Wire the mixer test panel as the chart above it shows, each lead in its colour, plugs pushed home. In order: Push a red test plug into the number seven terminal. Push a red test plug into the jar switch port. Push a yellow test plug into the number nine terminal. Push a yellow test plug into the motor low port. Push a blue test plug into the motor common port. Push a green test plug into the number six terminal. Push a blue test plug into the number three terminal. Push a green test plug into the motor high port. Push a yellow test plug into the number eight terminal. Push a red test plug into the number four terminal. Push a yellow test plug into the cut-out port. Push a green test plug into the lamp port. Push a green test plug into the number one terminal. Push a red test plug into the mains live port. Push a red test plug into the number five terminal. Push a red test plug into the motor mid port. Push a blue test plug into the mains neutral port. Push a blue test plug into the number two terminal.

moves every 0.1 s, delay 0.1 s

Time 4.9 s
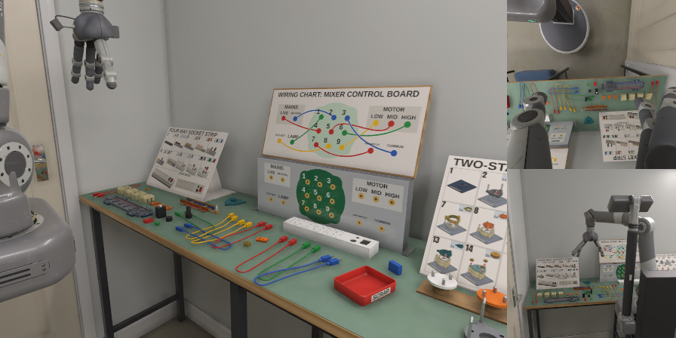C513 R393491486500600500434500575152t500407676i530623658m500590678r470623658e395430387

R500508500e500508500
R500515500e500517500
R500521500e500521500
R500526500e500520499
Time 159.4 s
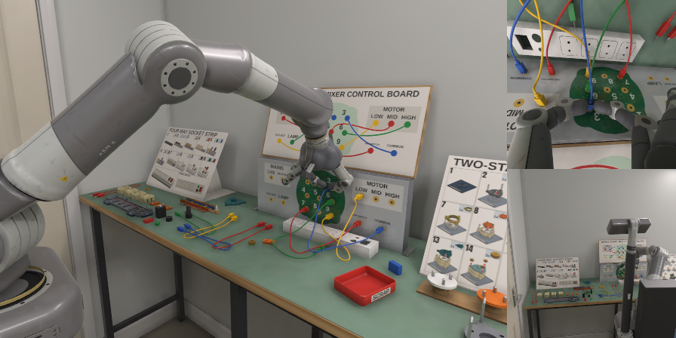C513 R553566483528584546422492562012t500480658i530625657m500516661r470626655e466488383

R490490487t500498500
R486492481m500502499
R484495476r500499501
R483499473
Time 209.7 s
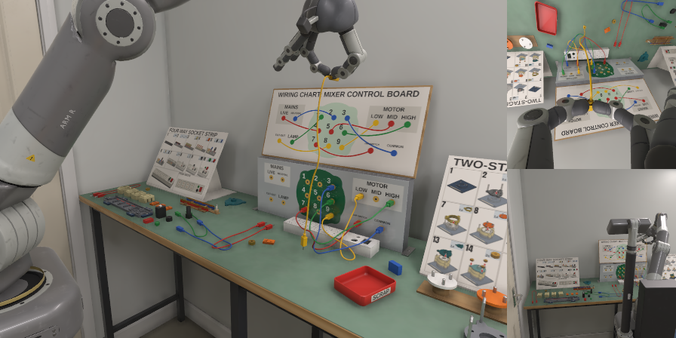C513 R543490440516588545428479566004t500484658i530626656m500512660r470626655e450474377

hold
hold
hold
hold
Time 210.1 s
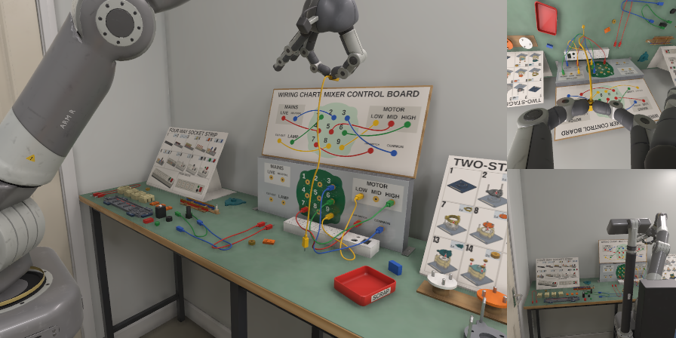C513 R543490440516588545428479566004t500484658i530626656m500512660r470626655e450474377

hold
hold
hold
hold
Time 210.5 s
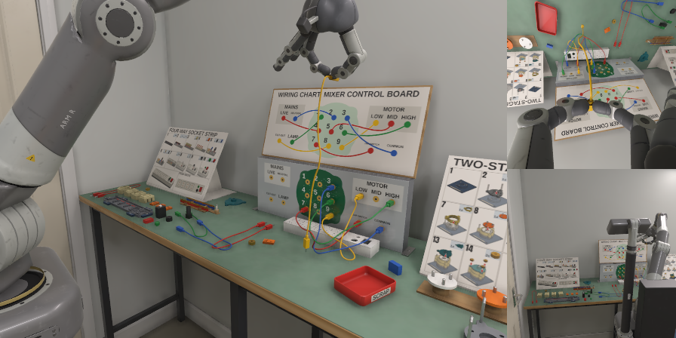C513 R543490440516588545428479566004t500484658i530626656m500512660r470626655e450474377

hold
hold
hold
hold
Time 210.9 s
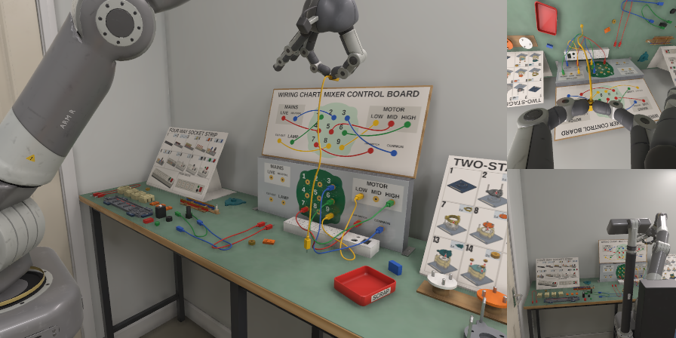C513 R543490440516588545428479566004t500484658i530626656m500512660r470626655e450474377

hold
hold
hold
hold
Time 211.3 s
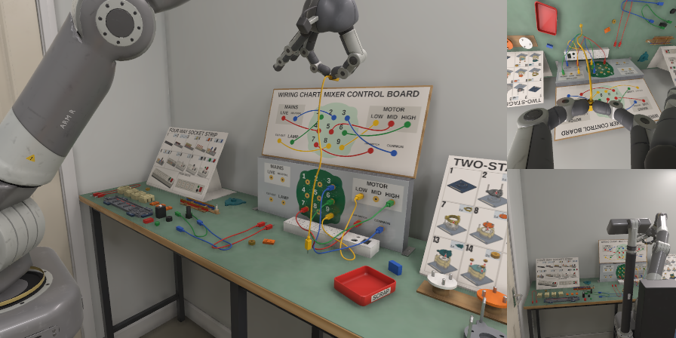C513 R543490440516588545428479566004t500484658i530626656m500512660r470626655e450474377

hold
hold
hold
hold
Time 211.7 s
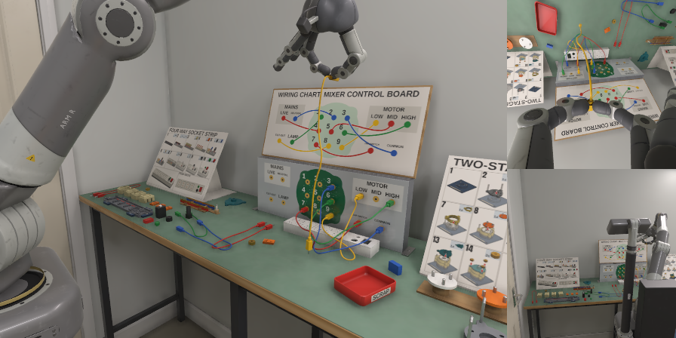C513 R543490440516588545428479566004t500484658i530626656m500512660r470626655e450474377

hold
hold
hold
hold
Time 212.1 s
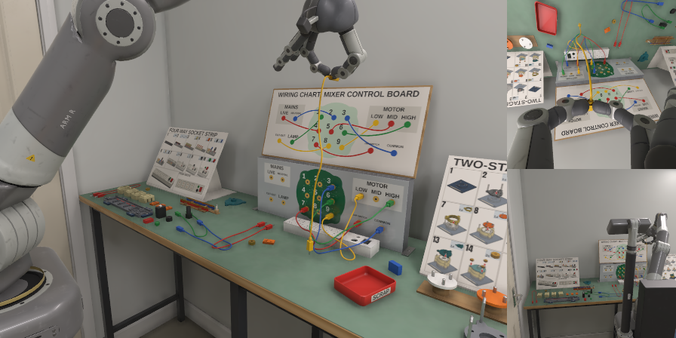C513 R543490440516588545428479566004t500484658i530626656m500512660r470626655e450474377

hold
hold
hold
hold
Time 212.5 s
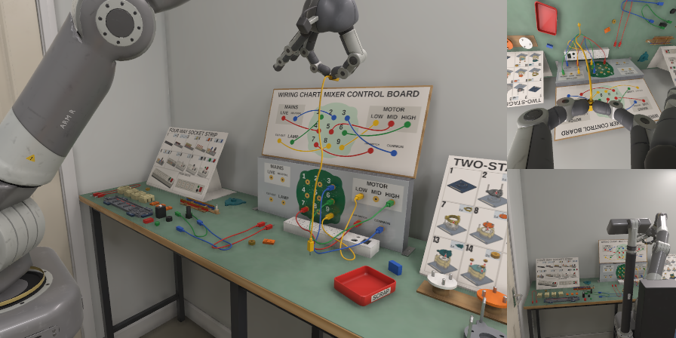C513 R543490440516588545428479566004t500484658i530626656m500512660r470626655e450474377

hold
hold
hold
hold
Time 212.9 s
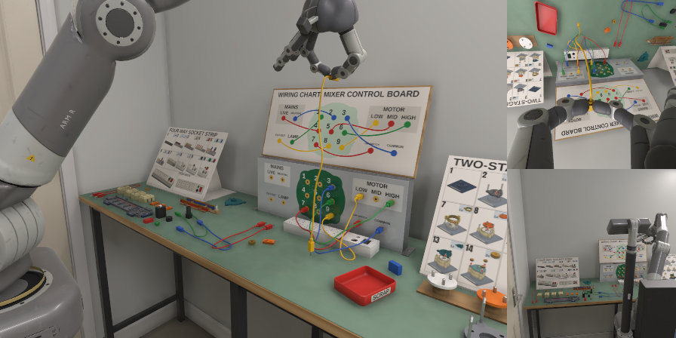C513 R543490440516588545428479566004t500484658i530626656m500512660r470626655e450474377

hold
hold
hold
R499509499501500500500
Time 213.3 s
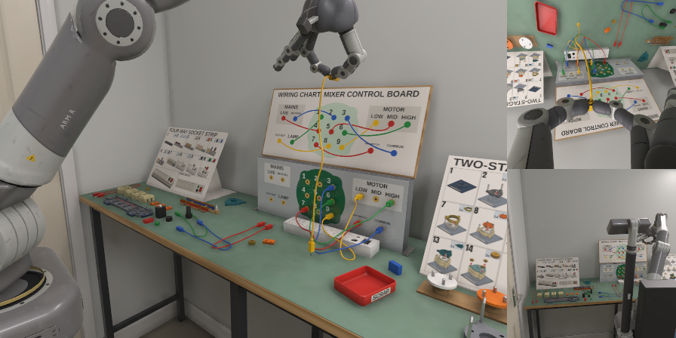C513 R543491440516588545428479566004t500484658i530626656m500512660r470626655e450474377

R498520496501500499500e484490483
R492525490501500499500
R486526484501501499500
R481525479501501499500
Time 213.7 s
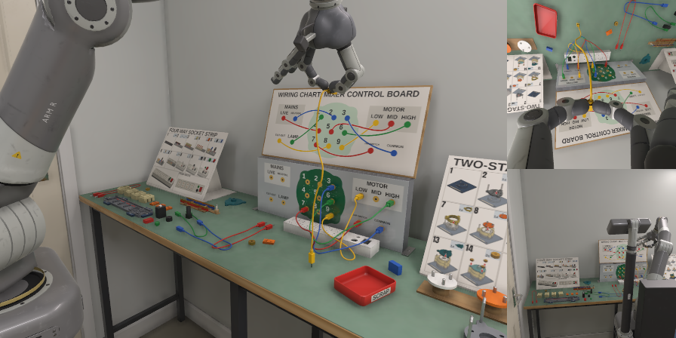C513 R539502435517587546428479567004t500484658i530626656m500512660r470626655e439467369

R479522477501500499500
R478521478
R476522481501500500500
R474524487
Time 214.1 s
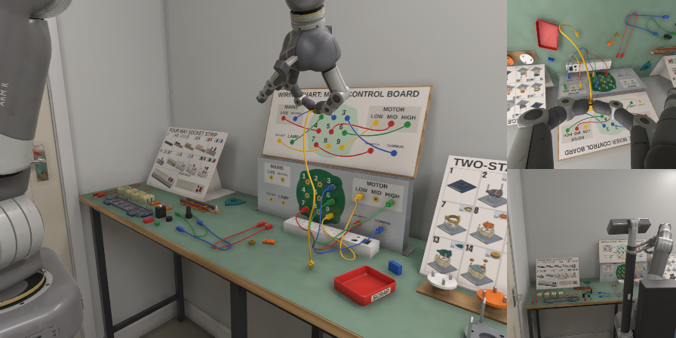C513 R530511427519586548428479566004t500484658i530626656m500512660r470626655e422461367

R473525493500500499500
R474525501501500499500
R474525508501501499500
R477526513501501499500
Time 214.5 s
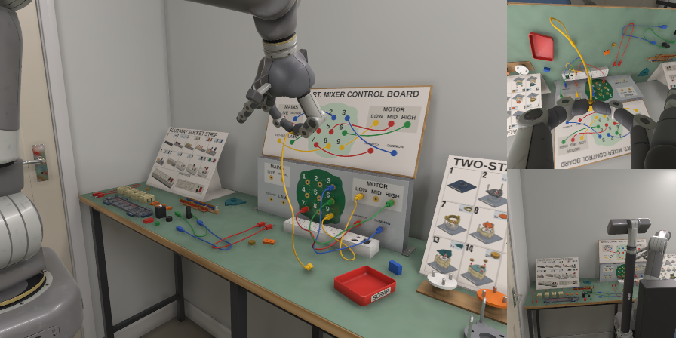C513 R517524427521584549428479567004t500484658i530626656m500512660r470626655e408457372

R479526518
R482525522501500499500
R486524524
R490524526500500499500
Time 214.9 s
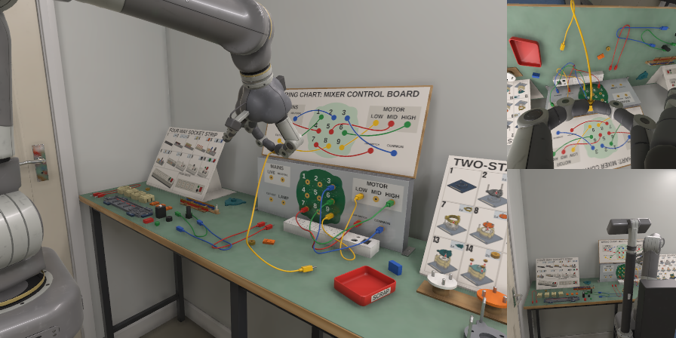C513 R510534436522584550428479566004t500484658i530626656m500512660r470626655e401457376

R496525526500500498500
R501526527499500497500
R505526527499500496500
R510525526498500496500
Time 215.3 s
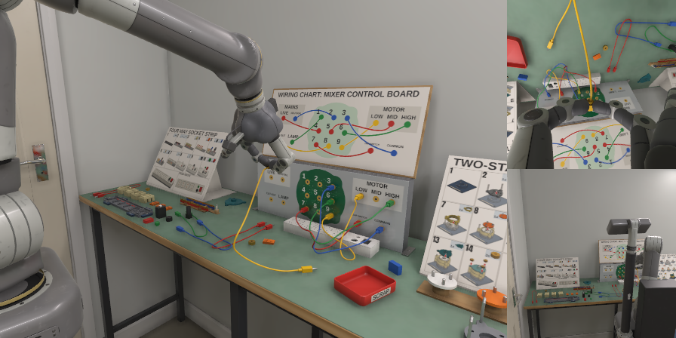C513 R510545448525583549427483567004t500484658i530626656m500512660r470626655e407457375

R514524524498500496500
R516523525498500496500
R516524525498499496500
R517524524498499497500
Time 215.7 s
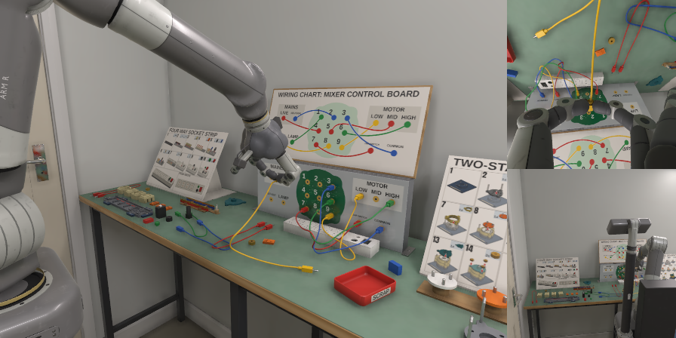C513 R517556459529584546426489567004t500484658i530626656m500512660r470626655e422460373

R518524522498499497500
R519524522498499496500
R519523521498499496500
R517520517498499497500
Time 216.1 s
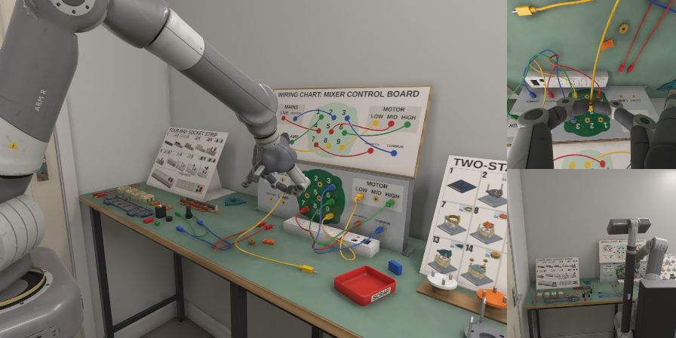C513 R525568470532584544424495565004t500484658i530626656m500512660r470626655e436466379

R513515513
R507508507
R503502501500500499500
hold
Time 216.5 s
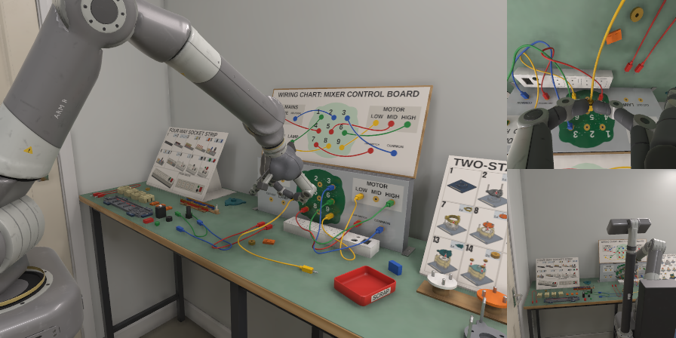C513 R528572472533584543424496565004t500484658i530626656m500512660r470626655e441469382

R500499500500500499500
hold
R500500500
hold
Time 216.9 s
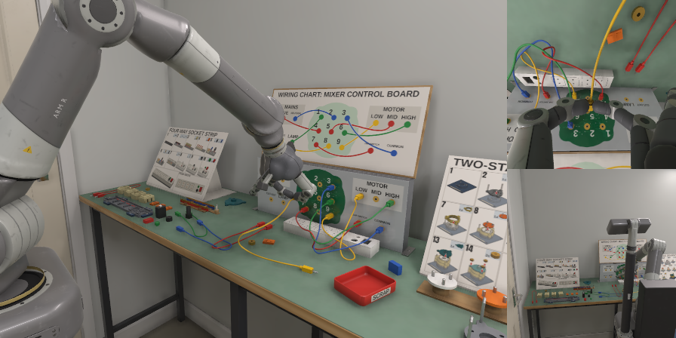C513 R528571472533584543424497565004t500484658i530626656m500512660r470626655e441469382

hold
R502510503499500500500
R506521506
R510531510498499500500
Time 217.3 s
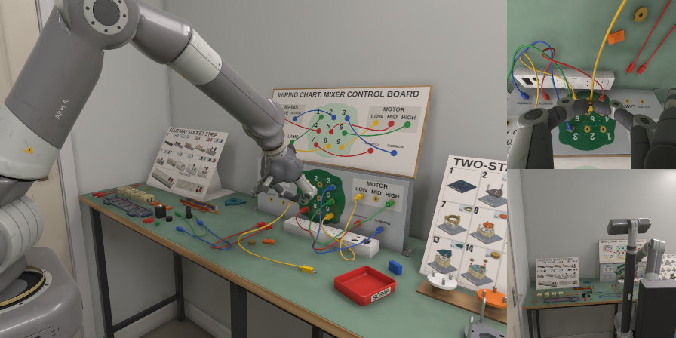C513 R530578474533584542424497565004t500484658i530626656m500512660r470626655e444471384

R512536512497499500500
R517530519498499500500
R523520525
R521510522
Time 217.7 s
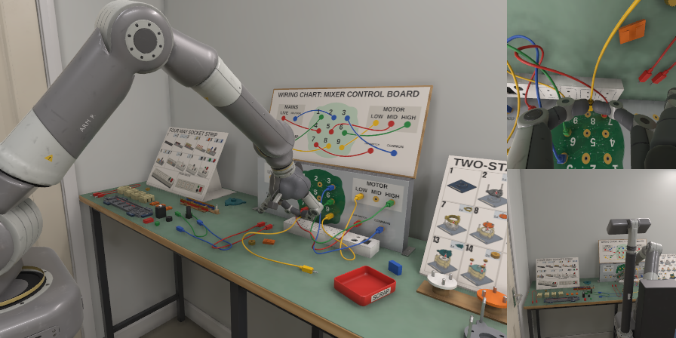C513 R537589482532586541423499564004t500484658i530626656m500512660r470626655e455480393

R516504517
R508499510500500499500
R503499503
hold
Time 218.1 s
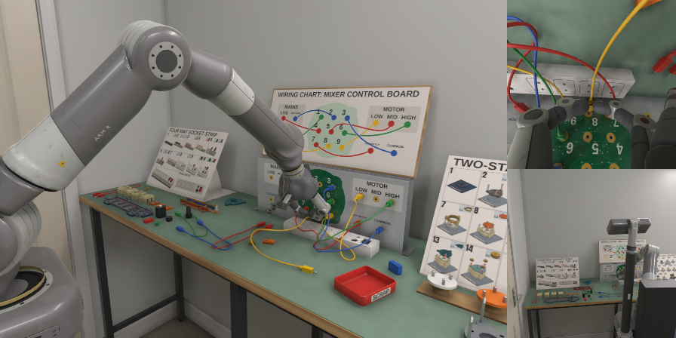C513 R541590487532586540423499564004t500484658i530626656m500512660r470626655e458484397

hold
hold
R501500501
R502500502500499499500
R503500503
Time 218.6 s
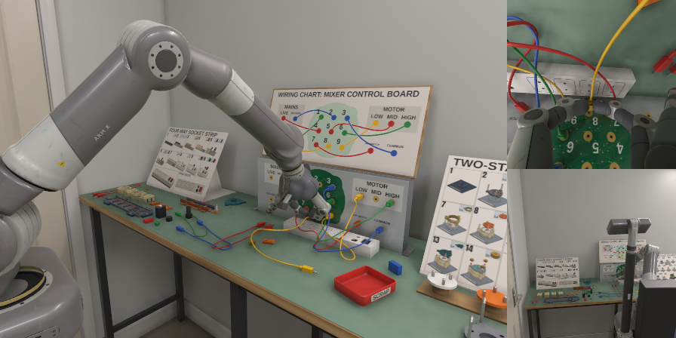C513 R542590487533585541423499564004t500484658i530626656m500512660r470626655e458484397

R503499503
R503499504
R504499504
R504499505
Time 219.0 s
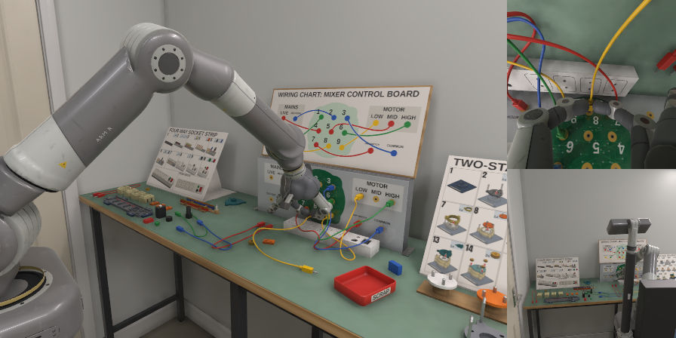C513 R543590488533585541423499563004t500484658i530626656m500512660r470626655e459486398

R504500505
hold
hold
hold
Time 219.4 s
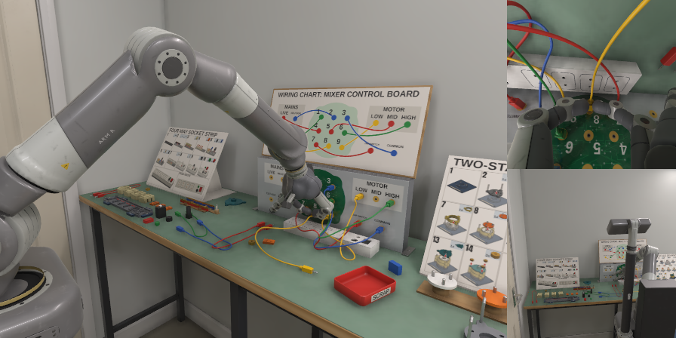C513 R544590489533585541423499564004t500484658i530626656m500512660r470626655e460486398

hold
R503499503
R505500506
R507501508
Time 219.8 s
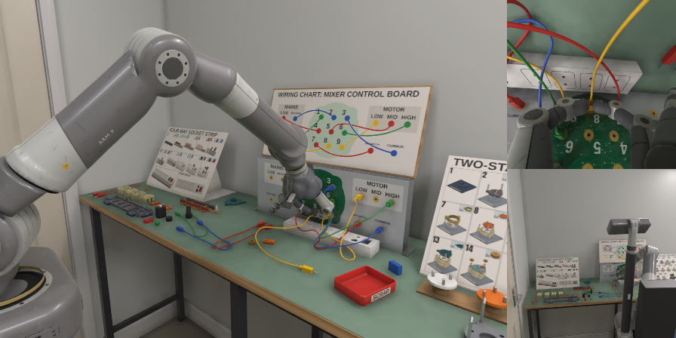C513 R545590490533585541423499564004t500484658i530626656m500512660r470626655e460487399

R508500508
R507500508
hold
Ri500501499
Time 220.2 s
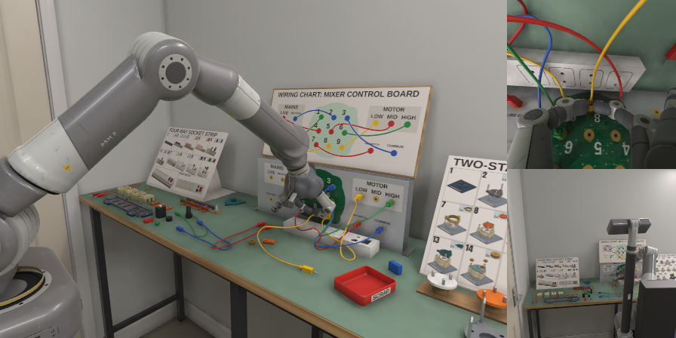C513 R546590491533585541423499564004t500484658i530626656m500512660r470626655e461488400

hold
R504501504t500497500i500499501m500499498r500498502
R502500502t500494501m500508500
R499499500t500493501m500510500
R498498498t500493501
R498497498t500495500m500502501
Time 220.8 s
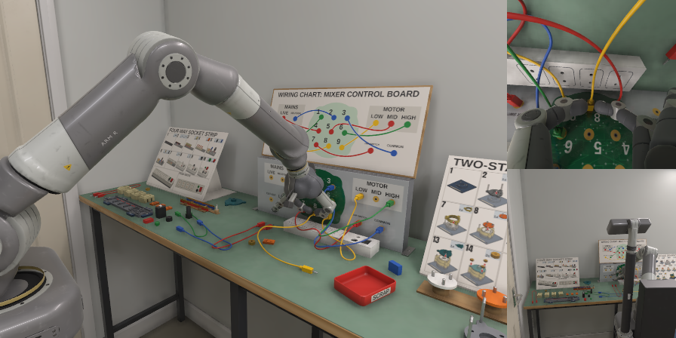C513 R546590491533585541423499564016t500479658i530625657m500519660r470625657e460487399

R495493495m500499500
R491489491t500499499m500498500
R484484486
R478482484t500501500
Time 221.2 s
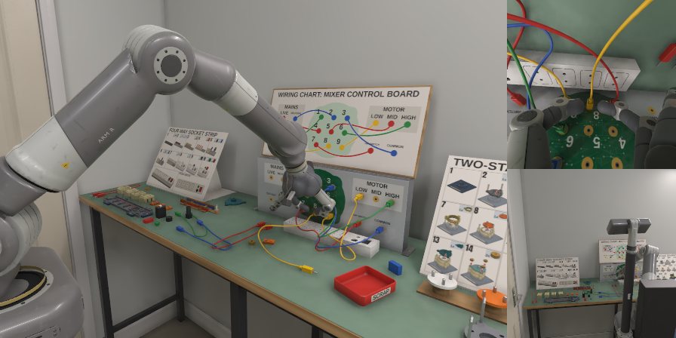C513 R543587488533585541423499563020t500476658i530625657m500519660r470624657e457483396

R473483487t500502500
R468487492t500503500
R464490498
R462491503
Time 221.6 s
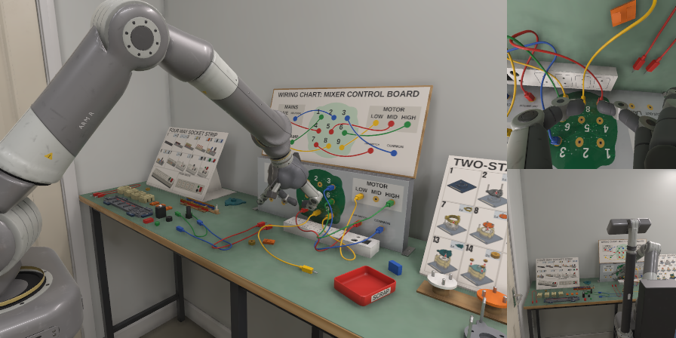C513 R530580483533585541423500563018t500478658i530625657m500519660r470624657e445473391

R462493506500501501500
R463495508500503501500
R467495511501506501500
R472496514502509502500
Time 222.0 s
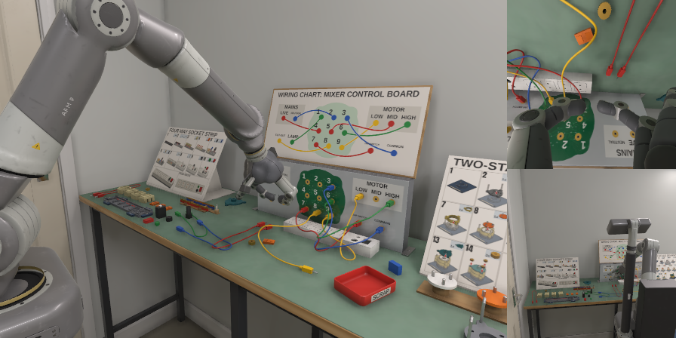C513 R513577486534585541425499566017t500479657i530625657m500519660r470624657e433467393

R479497515502511502500
R485498515503512502500
R488501515503513502500
R490506514503513501500
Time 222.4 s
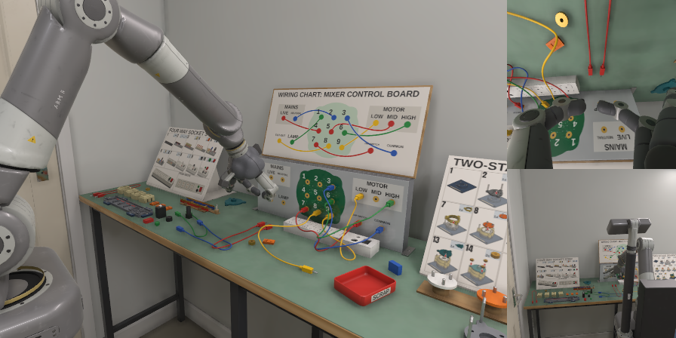C513 R504576493539584537440493580017t500479657i530625657m500519660r470624657e426466400

R491514512502510501500
R493521509502508501500
R496527505501505500500
R497529503
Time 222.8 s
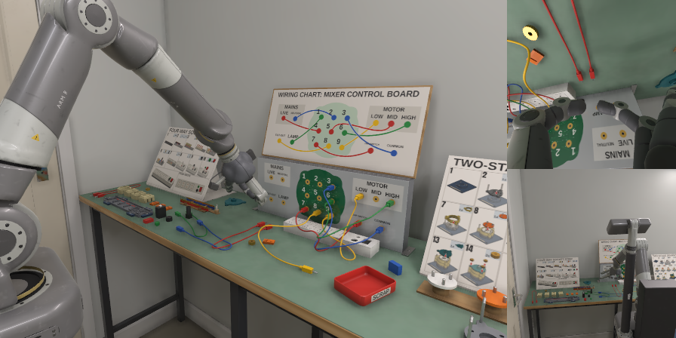C513 R501585497543584534451490586017t500479657i530625657m500519660r470624657e424469409

R499526501500501500500
R500520499
R500510499
R500503499
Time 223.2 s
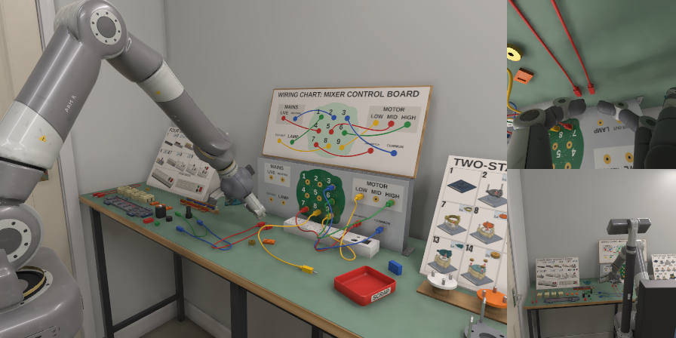C513 R501593498543584534452490587017t500479657i530625657m500519660r470624657e424472415

hold
hold
R500506502
R501513503
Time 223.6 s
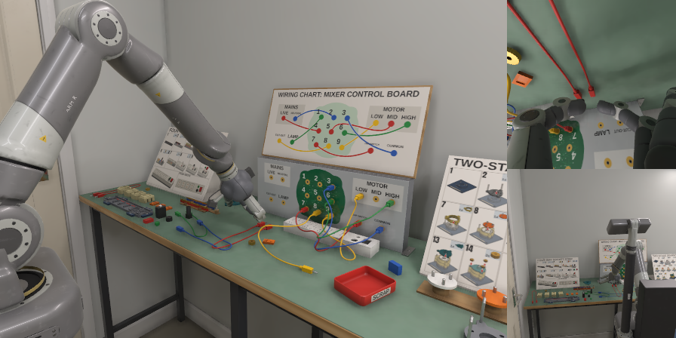C513 R501595498543584534452490587017t500479657i530625657m500519660r470624657e425472416

R503517504500501499500
R503516503
R503511504
R504508503
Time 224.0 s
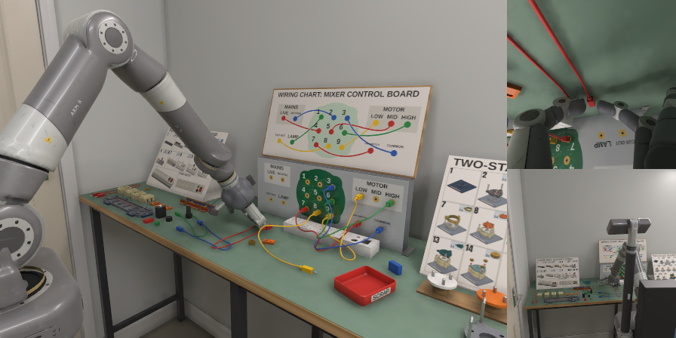C513 R502602500544583534452490587017t500479657i530625657m500519660r470624657e425476422

hold
R501501500
hold
hold
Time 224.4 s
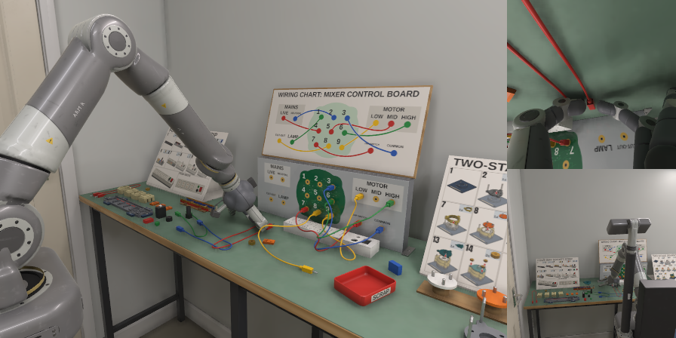C513 R503602500544583534452490587017t500479657i530625657m500519660r470624657e426476422

hold
Rt500501500m500497500
Rt500504500m500495500
Rm500495500
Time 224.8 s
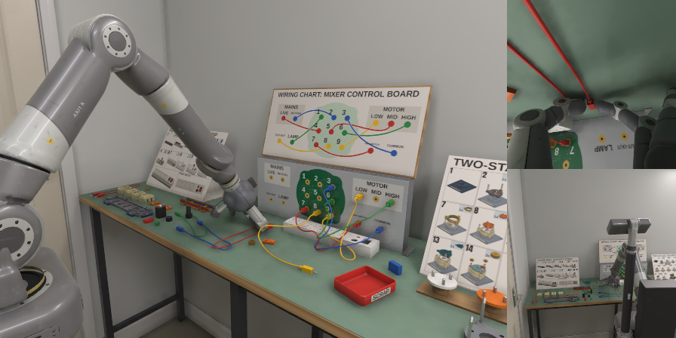C513 R503602500544583534452490587014t500480658i530625657m500517660r470624657e426476422

Rt500504500m500495500
Rt500504500m500495500
Rm500495500
Rt500500499m500498499
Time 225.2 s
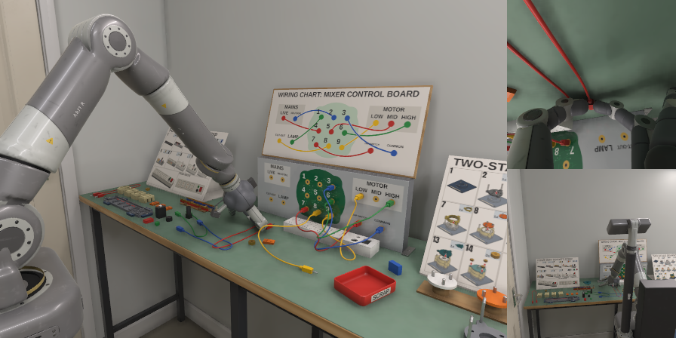C513 R503602500544583534452490587006t500483658i530625657m500513661r470624657e426476422

Rt500506496i500497502m500489493r500496503
Rt500511493i500494505m500481488r500493506
Rt500514492i500493506m500478486r500492506
Ri500492506r500492506
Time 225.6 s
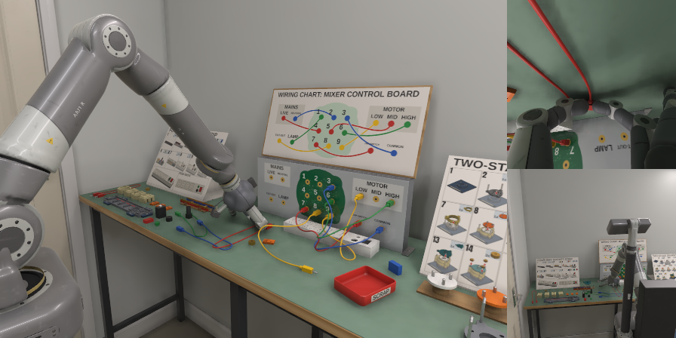C513 R503602500544583534452490587004t500483658i530620661m500511660r470618662e426476422

Rt500515491i500492506m500478486r500492506
Ri500492506r500492505
R500501500i500492505m500478486r500492505
Ri500492505r500492505
